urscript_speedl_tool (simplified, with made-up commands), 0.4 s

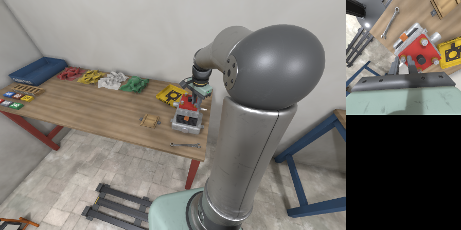R 114 460 487, 0 100 0, -60 0 80, 21. Head -10 48. Camera 680, 0 75 66, 100 0 0

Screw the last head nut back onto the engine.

speedl(in_tool([0.000, 0.000, 0.000, 0.00, 0.00, -2.13]), a=5)
rq_move(207)
set_head([0.00, 0.00])
